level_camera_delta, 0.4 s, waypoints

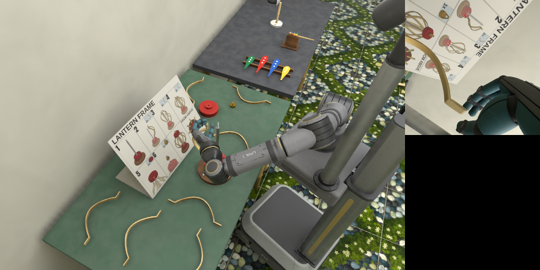R 19 791 712, 39 11 91, -91 -11 40, 16, tips 12 25 105, 19 53 106, 6 54 105. Base. Camera 1066, 0 77 64, 100 0 0

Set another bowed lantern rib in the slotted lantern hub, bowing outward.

R495474519471489498499t500500500i500500500m500500500 B500500500
